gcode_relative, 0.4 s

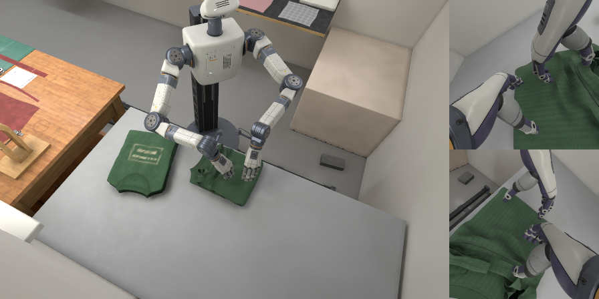R 600 -183 77, -22 -8 -97, 71 67 -21, 70, tips 15 4 124, 21 89 125, 4 89 125, -13 90 121, -28 91 108. L 647 -72 82, -8 -8 -99, -84 54 3, 96, tips 15 12 123, 21 -106 124, 4 -107 125, -13 -107 121, -28 -103 103. Base. Camera 1209 -477 1299, -49 24 -84, 39 92 4

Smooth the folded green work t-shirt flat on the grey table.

T1 G91 G1 X-7.5 Y17.2 Z-5.1 A0.0 B0.0 C-0.7 S69.6
T2 G91 G1 X20.5 Y-0.9 Z-12.1 A0.0 B-0.8 C-7.4 S96.0
